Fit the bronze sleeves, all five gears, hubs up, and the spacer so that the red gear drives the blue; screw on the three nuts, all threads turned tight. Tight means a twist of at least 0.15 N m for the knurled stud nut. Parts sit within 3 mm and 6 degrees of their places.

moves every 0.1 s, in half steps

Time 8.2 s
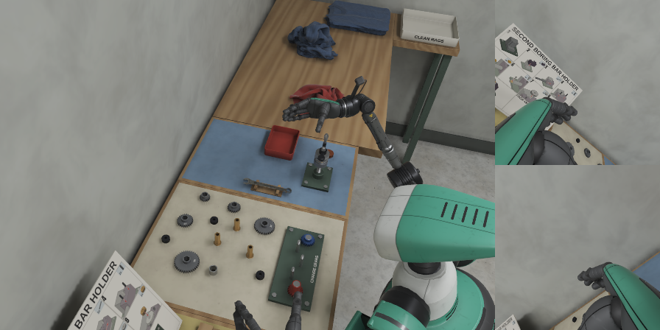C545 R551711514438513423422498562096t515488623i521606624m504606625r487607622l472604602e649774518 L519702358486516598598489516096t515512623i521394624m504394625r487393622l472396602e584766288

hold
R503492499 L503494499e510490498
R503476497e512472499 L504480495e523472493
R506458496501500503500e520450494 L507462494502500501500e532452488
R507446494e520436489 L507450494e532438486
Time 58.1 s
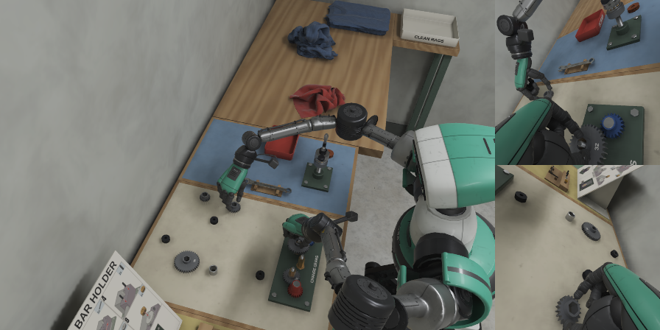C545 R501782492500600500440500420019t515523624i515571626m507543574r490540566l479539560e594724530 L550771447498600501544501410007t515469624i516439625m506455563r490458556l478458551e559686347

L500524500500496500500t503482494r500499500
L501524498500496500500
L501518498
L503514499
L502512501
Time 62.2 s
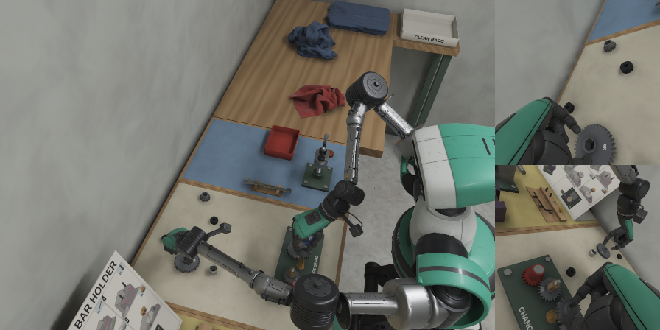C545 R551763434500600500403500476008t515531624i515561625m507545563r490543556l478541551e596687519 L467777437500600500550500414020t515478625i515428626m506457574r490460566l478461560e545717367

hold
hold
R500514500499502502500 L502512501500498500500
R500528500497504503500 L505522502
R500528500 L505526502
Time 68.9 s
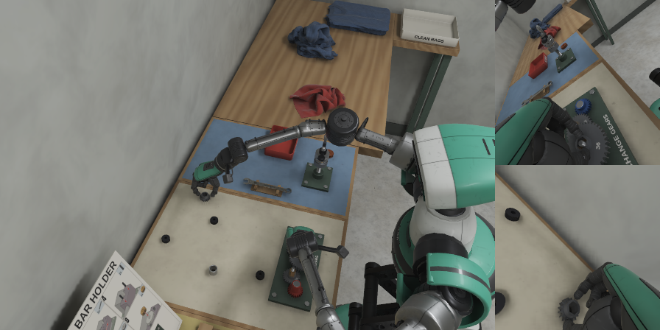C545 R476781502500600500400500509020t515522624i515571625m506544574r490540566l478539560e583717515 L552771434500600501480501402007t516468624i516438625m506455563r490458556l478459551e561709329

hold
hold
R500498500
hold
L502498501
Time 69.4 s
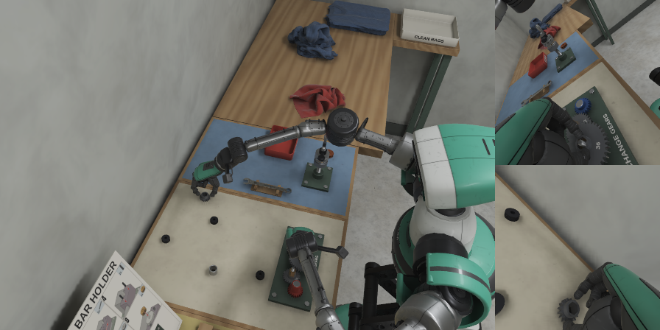C545 R476781502500600500400500509020t515522624i515571625m506544574r490540566l478539560e583717515 L552771434500600501480501402007t516468624i516438625m506455563r490458556l478459551e561709329

L502504501499500502500
L502510501
L503508499
hold
hold
L500498500
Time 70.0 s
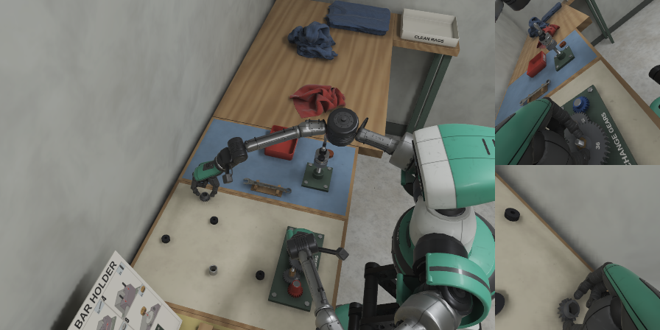C545 R476781502500600500400500509020t515522624i515571625m506544574r490540566l478539560e583717515 L552773434500600501480501402007t516468624i516438625m506455563r490458556l478459551e560710329

Rt500505500i499495500 L500500500t501490497i501510497
Lt501500500i500501500
Ri500495500 Lt500501500i500499500
Rt500504500i500494500 Lt500501500i500499500
R500500500i501494500 Lt500502500i500498500
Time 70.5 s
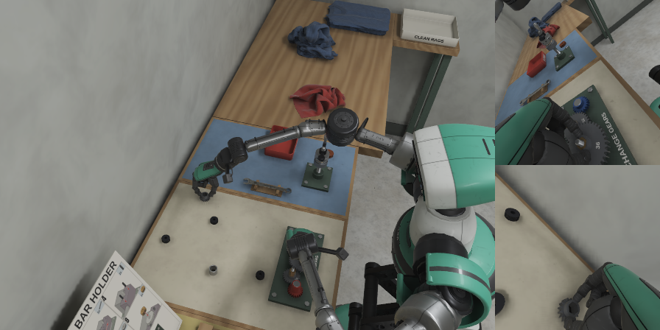C545 R476781502500600500400500509010t515528624i515564626m506544574r490540566l478539560e583717515 L552773434499600501480501402010t515470624i516436626m506455563r490458556l478459551e560710329

Rt500504500i501494500 Lt500503500i500498500
Rt500501500i500498499 Lt500509500i500492500m500501504r500500503l500501503
Rt500503499i500495498 Lt500509500i500491500m500501506r500501504
Rt501508498i501491497m500500497r500500498l501500498 Lt499509500i499491499m500500507r500502507l501502506
Rt501511497i502488497r500500497 Li499497500m500500506l501501503
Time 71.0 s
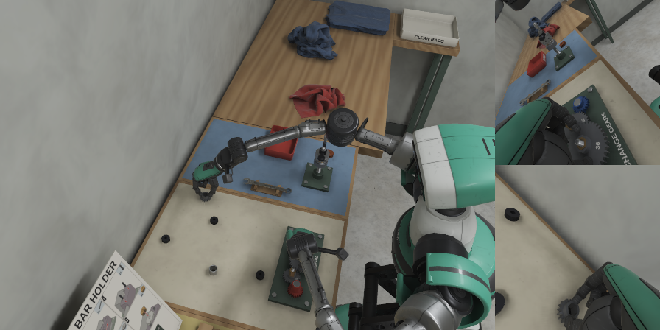C545 R476782502500600500400500509008t515529624i515561625m506544573r490540565l478539559e583717515 L552773434499600501480501402023t515479624i516427625m506456569r490459560l478460554e560710329

Rt501511497i502489497m500500497l501501497 L496480500i500501500m500500505r500500504e500490500
Rt501512497m500500497r500500497 L487442499t500501500r500500502l500500502e507478499
Rm500500497r500500497l501500498 L466434498500494500500t500498500i500502500m500500502r500500502e506476501
Rm500500497r500500497l500500498 L436462496500482500500t500497500r500500502
R500478500 L411488493500472500500t500497500l501500502
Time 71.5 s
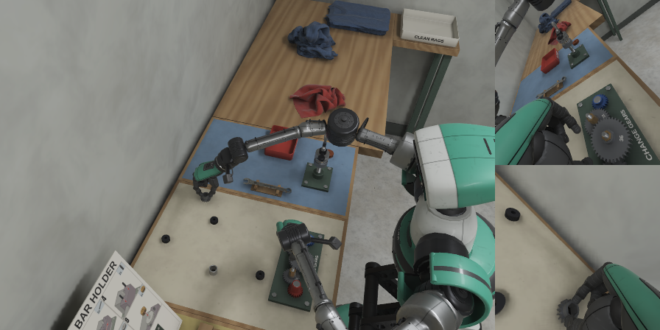C545 R476782502500600500400500509008t515530624i516560625m506544568r490540561l479540555e583717515 L544763433499600501486501401023t515480624i515428625m506457574r490459565l478461558e561706329

R500442500m500500497r500500497l500500498e504466502 L397498491500470500500
R504414495 L395500490500472500500
R515408485m500500497r500501497l500501498 L395500490500472500500t500499500e485498524
R531426465501504498500 L394500492500470500500e483496529
R549454443501512498500m500501498l500501498 L394498492499470502500e480496530
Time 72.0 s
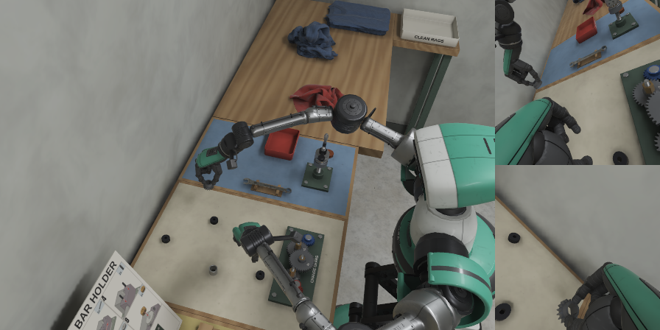C545 R481762496500600500401500512008t515530624i516561625m506544564r490541557l478541552e586706517 L513762431501600501516501401021t515478624i515428625m507457574r490459566l479461559e558706334

R563480427500518500500m500501498r499501499l500501499 L396500493499470502500e479498532
R570492422500520500500 L400502493499470502500e480496535
R573500421499518497500 L414516492499472502500e480504535
R570498417500516500500t502512497r500502499 L428534494499478502500e483514529
R570500417500518500500 L451556496499484502500e486520522
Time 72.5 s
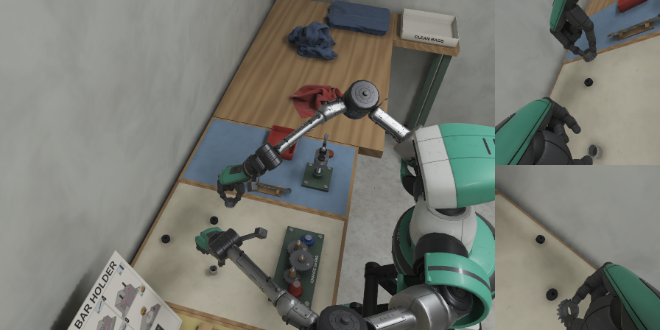C545 R499760475499600500404499528008t515530624i516561625m506545563r490543556l478542551e591693518 L489768429501600500539500408021t515478624i515428625m507457574r490459566l479461559e552708343

R570498417501518498500 L477568498499490502500e489522515
R572498416501516498500 L494558499e496518505
R572500416499516497500 L500530500
R570498417499518497500
R570500417500518500500
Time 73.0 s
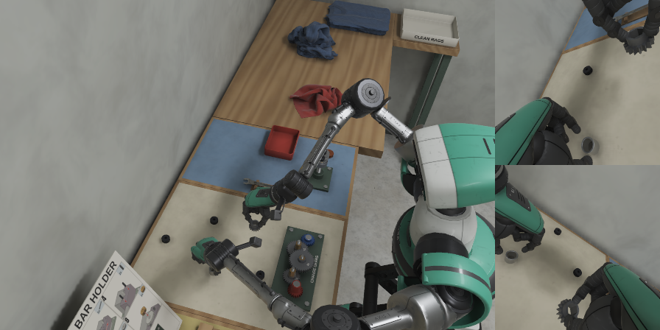C545 R516760455500600500409500542008t516530624i516561625m506545563r490543556l478542551e590686509 L487777429500600500542499409021t515478624i515428625m506457574r490459566l479461559e551711346

R570500417500516500500e489478445
R572500418501516498500e490480439
R569500419501516498500e489486436
R568502421500516500500e487492435
R563504427500514500500e488496438
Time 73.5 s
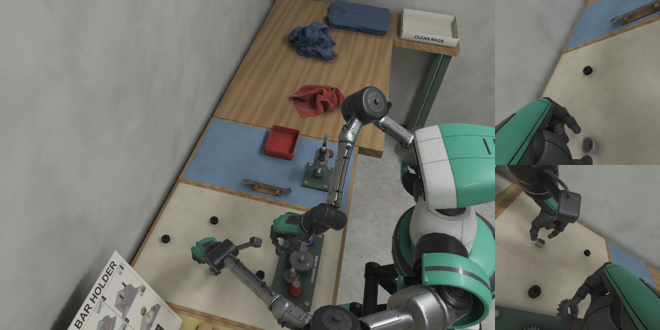C545 R537760431499600500418499557008t516530624i516561625m506545563r490543556l478542551e588681493 L487777429500600500542500409021t515478624i515428625m506457574r490459566l479461559e551711345

R557514436499510497500e482514446
R540514454499506497500e481526470
R516506479e488518488
Re496506498
R502498501
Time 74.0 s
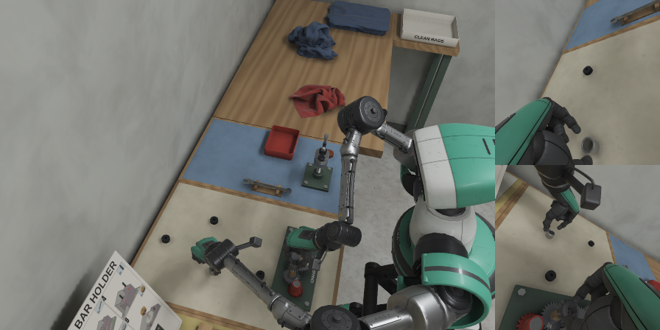C545 R544763423500600500420500560008t516530624i516561625m506545563r490543556l478542551e584684485 L487777429500600500542500409021t515478624i515428625m507457574r490459566l479461559e551711345

hold
hold
R497510501499502502500e493512501 L500510500
R497520503499504502500e487522501 L502522501
R499524502501504503500e486524502 L502524501
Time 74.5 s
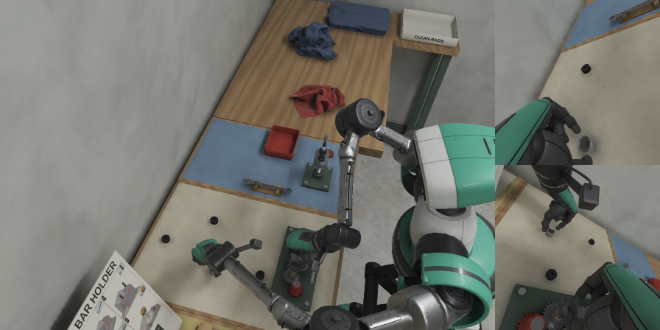C545 R543765423499600500421499561008t516530624i516561625m506545563r490543556l478542551e583686486 L488780429500600500542500409021t515478624i515428625m506457574r490459566l479461559e550712346

R499520502e488522501 L502520501
R500518500e489522504
R500514500e489522504
L500498500
hold
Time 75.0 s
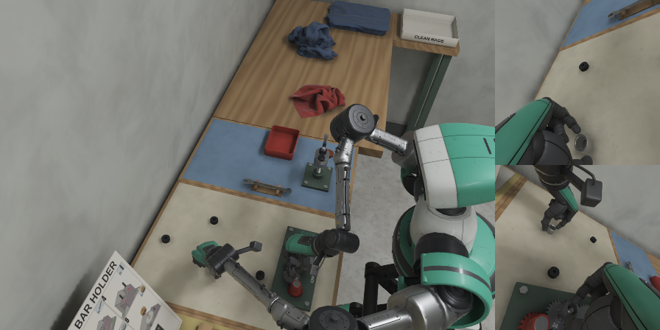C545 R543769424498600500421499562008t516530624i516561625m506545563r490543556l478542551e580692486 L488782429500600500542500409021t515478624i515428625m506457574r490459566l479461559e550713346

hold
hold
R500500500500486500500e497510516
R500502500500474500500e495520531
R502506501499474502500
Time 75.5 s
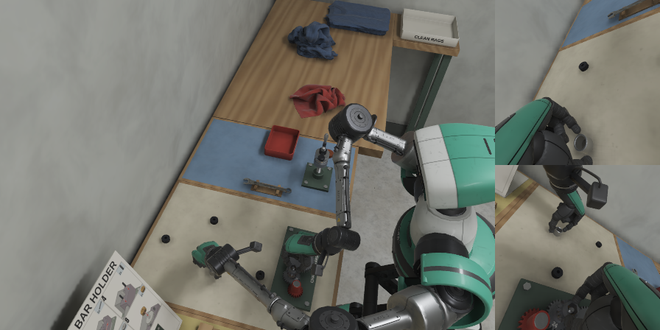C545 R543769423499600500416499554008t516530624i516561625m506545563r490543556l478542551e580694489 L488782429500600500542500409021t515478624i515428625m506457574r490459566l479461559e550713346

R502512501499482502500
R500516500
R501516498
R500510500
L500500500
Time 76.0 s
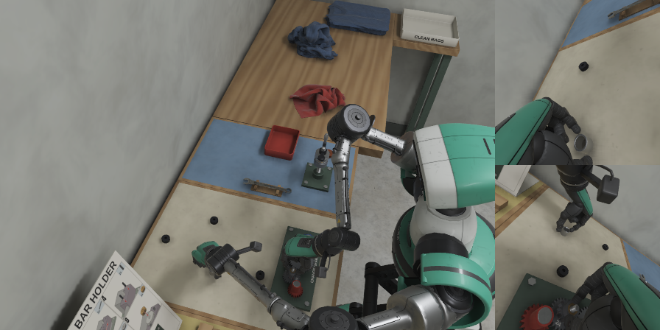C545 R543773423498600500412498547008t516530624i516561625m506545563r490543556l478542551e579696491 L488782429500600500542500409021t515478624i515428625m506457574r490459566l479461559e550713346

R500500500
hold
Rt501509498i501492498 Lt500498500i500503500
Rt500503499i500497499 Lt500495500i500505500
Rt500499500i500501500 Li500505500
Rt500499500i500501500 Lt500496500i500505500
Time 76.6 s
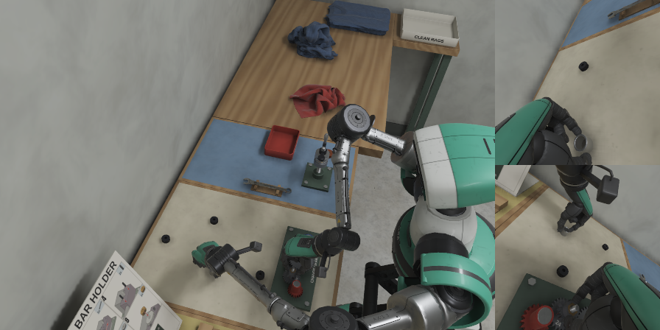C545 R543773423498600500412498547010t516529624i516562626m506545563r490543556l478542551e579696491 L488782429500600500542500409015t515474624i515432626m507457574r490459566l479461559e550713346

Rt500498500i500502500 Lt500496500i500505500
Rt500498500i500502500 Lt500496500i500506500
Rt500494500i500507500m500500502r500499501l500499501 Lt500496500i500503500
Rt500493500i500509500r500499502l500500503 Lt500497499i500504499
Rt500496500m500498507r500498506l500499504 Lt500492498i501508497m500500498r500500498l500500498
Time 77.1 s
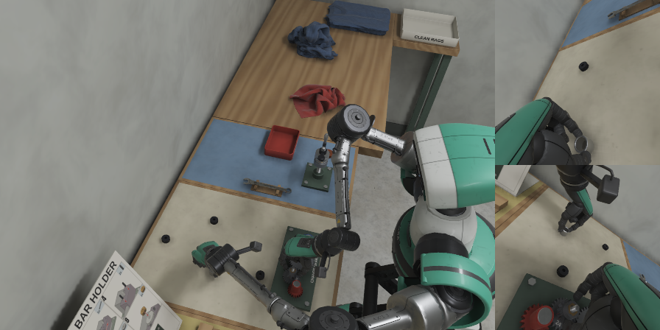C545 R543773423498600500412498547019t515523624i516569626m506545564r490542557l478541552e579696491 L488782429500600500542500409011t515472625i515436626m507457574r490459566l479461559e550713346

Rm500498508r500499504l501497504 Lt501489497i502512496m500500497r500500497
Ri499501500m500499507r500499507l501498504 Lm500500497l501500497
Rm500500505r500499505l501499504 Lt501488497i502511497m500500497r500500497
R500492500r500499503 Lm500500497r500500497l501499498
R493460506r500500502 Lm500500497l500500498
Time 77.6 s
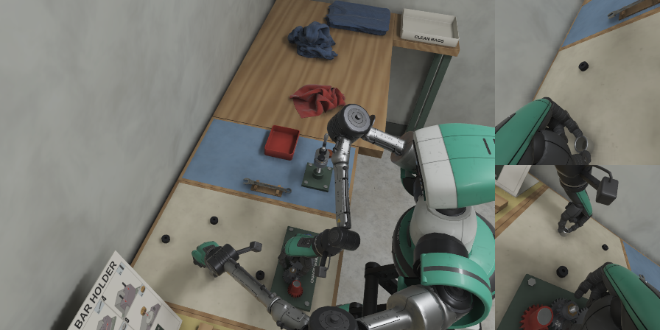C545 R543772423498600500412498547021t515522624i515572626m507543574r490540565l479539559e579696491 L488782429500600500542500409010t515471624i516437625m507456570r490459562l479460556e550713346

R484432517500496500500r500500501 Lm500500497r500500497l500500498
R459446539501476498500
R436478561499456497500 Lm500500497r500499497l500499498
R421496574498450499500e529516596
R418500575500450500500e529522583 Lm500500497r500499498l500499498
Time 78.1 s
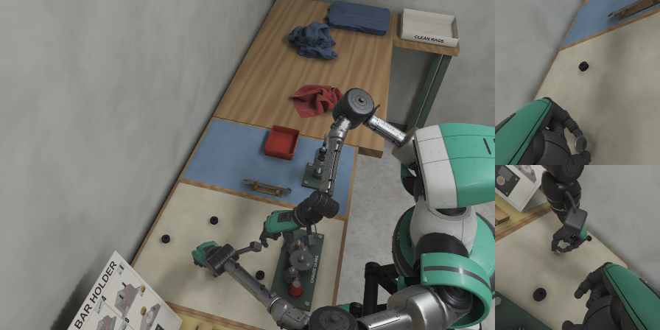C545 R528762437499600499402499518021t515522624i515572626m507543574r490540566l479539559e585694508 L488782429500600500542500409010t515471624i516437625m507456565r490459558l478460552e550713346

R418500575500450500500e529524572
R419500573500450500500 L501494498
R418500575500452500500 L501462498m500499499r500499499l500499499
R418500575500452500500 L502428501
R418500575499452502500 L513412506
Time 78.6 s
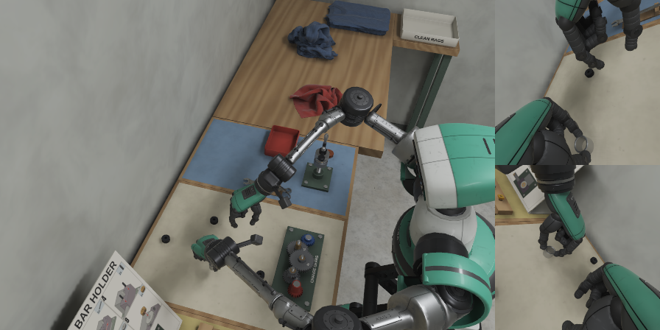C545 R506762457500600500404500473021t515522624i515572626m507543574r490540566l479539559e590703523 L488772429500600500542500409010t515471624i516437625m507455563r490458556l478458551e551711345

R418500575499450502500 L531418509500496500500e515456485
R422502572500448500500 L554442515500474500500e523442484
R427506566500446500500 L572468519501454498500e531428485
R441530553499456502500 L591488523501446498500e528440491
R455552541499470502500 L597494528501446498500e518460499
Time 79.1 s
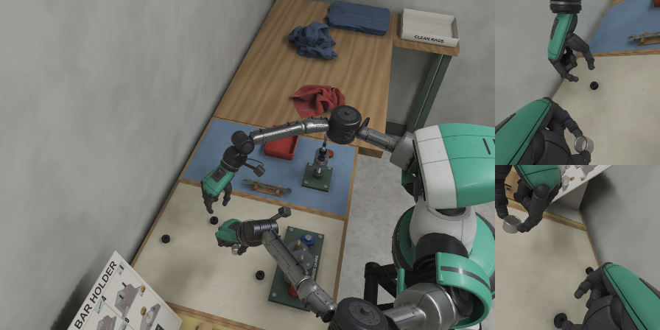C545 R488765473501600499422500437021t515522624i515572626m507543574r490540566l479539559e584717518 L503761433500600500565500424010t515471624i516437625m507455563r490458556l478458551e557695341

R473570525501482503500 L601500529501446498500e509466515
R489570510501488503500 L601498529500448500500e505458533
R498548504 L602500528500446500500e502454549
L601500529501446498500e499456565
R500500500 L596500530501448498500e497460580
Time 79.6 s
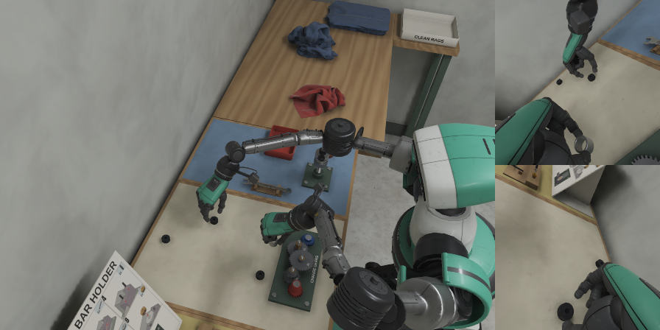C545 R485779477500600499429500430021t515522624i515572626m507543574r490540566l479539559e581726513 L530761441499600500593501464010t515471624i516437625m507455563r490458556l478458551e559685350

L591504527499452497500e498464584
L583510524499466497500e500474579
L574514520499480497500e501484566
L547510512501490498500t502488497i501511497r500499499
L517504505
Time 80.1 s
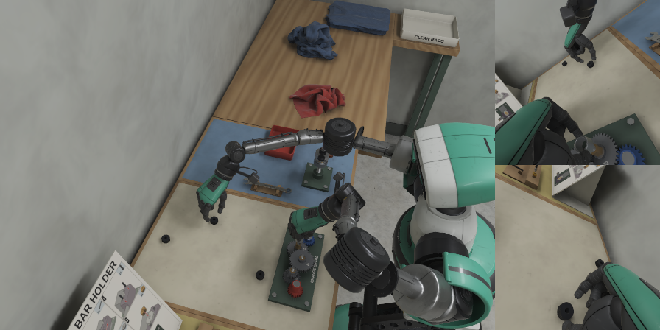C545 R485779477500600500429500430021t515522624i515572626m507543574r490540566l479539559e582725513 L550764446499600500600501491010t515471624i516437625m507455563r490457556l478458551e559678368

hold
hold
R502510501 L500510500498500499500
R502520501 L500520500
R500524500 L498522499
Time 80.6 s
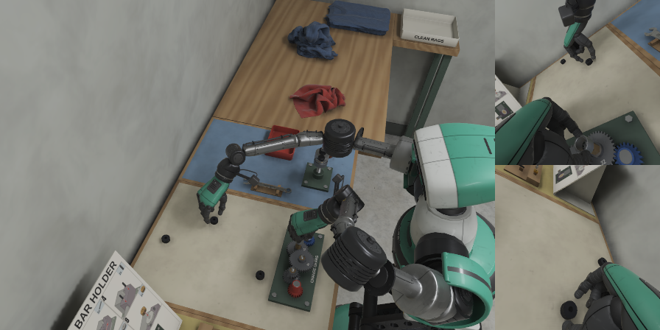C545 R485781477500600500429500430021t515522624i515572626m507543574r490540566l479539559e582727513 L550766446500600499600500491010t516471624i515437625m507455563r490457556l478458551e558679370

R498518499 L498520499
R500510500 L501524498
L501526498
L500522500
L500518500
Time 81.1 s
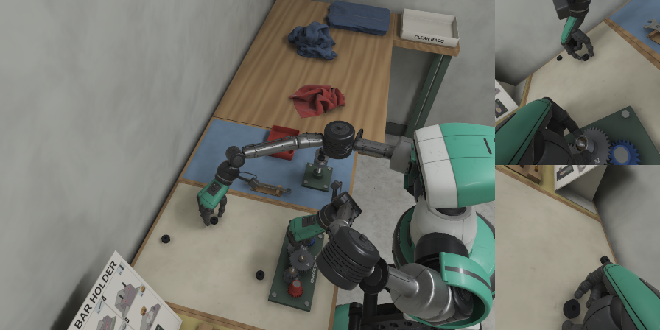C545 R485784477500600500429500430021t515522624i515572626m507543574r490540566l479539559e582728513 L550773446500600499600500491010t516471624i515437625m507455563r490457556l478458551e556682372

L500510500
hold
L500502500
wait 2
R500500500500498500500e498484499 Lt500489497
Re495468496
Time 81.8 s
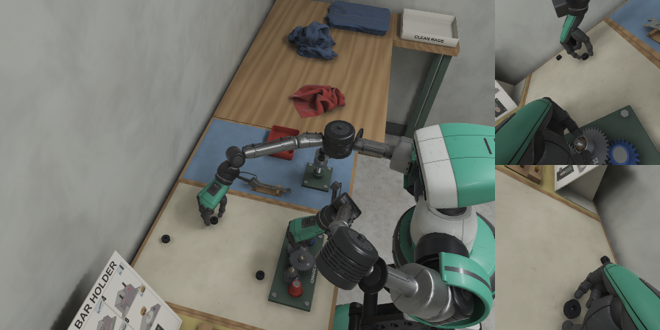C545 R485784477500600500429500430021t515522624i515572626m507543574r490540566l479539559e581727513 L550774446500600500600500491010t516471624i515437625m507455563r490457556l478458551e556683372

Re496462494
Re496466494
Re495468491 Le503496503
Re497470488
Re496470485
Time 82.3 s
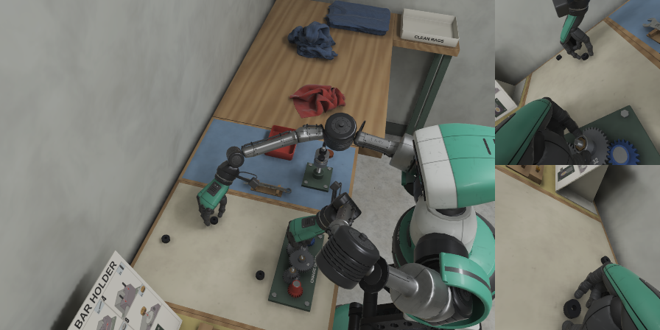C545 R485784477500600500429500429021t515522624i515572626m507543574r490540566l479539559e580718510 L550773446500600500600500491010t516471624i515437625m507455563r490457556l478458551e556682373

Re497470483
Re495474482
Re495478482
hold
hold
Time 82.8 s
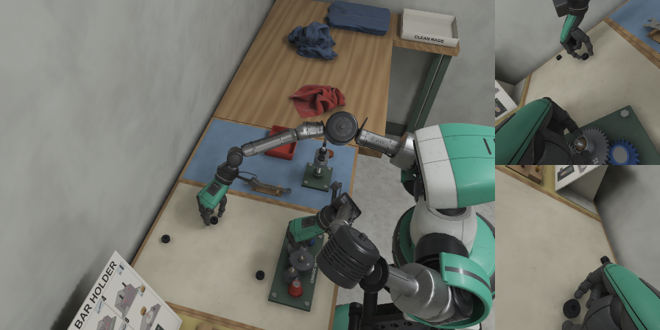C545 R485784477500600500429500429021t515522624i515572626m507543574r490540566l479539559e579712506 L550773446500600500600500491010t516471624i515437625m507455563r490457556l478458551e556682373

R500500500
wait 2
Rt499503500i500495500 Lt499492498i501508498
Rt499505500i500494500 Lt500498499i501502499
Rt500505500i500493500 Lt500501500i500499500
Rt500505500i500493500 Lt500501500i500499500
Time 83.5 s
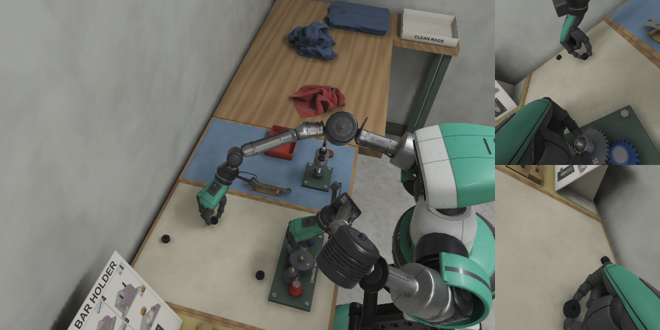C545 R485784477500600500429500429013t515526624i515566626m507543574r490540566l479539559e579712506 L550774446500600500600500491012t515473624i515436625m507455563r490457556l478458551e556682373

Rt500504500i500493500 Lt500502500i499498500
Rt500501500i500497499 Lt500502500i500498500
Rt501507498i502492497m500500499r500500499l500500499 Lt500506500i500493500m500500502r500501502l500501501
Rt501514496i502487495m500500497r500500497l501500497 Lt500505500m500501506r500502504l500501504
Rt502517495i503485495 Lr500503505l501503504
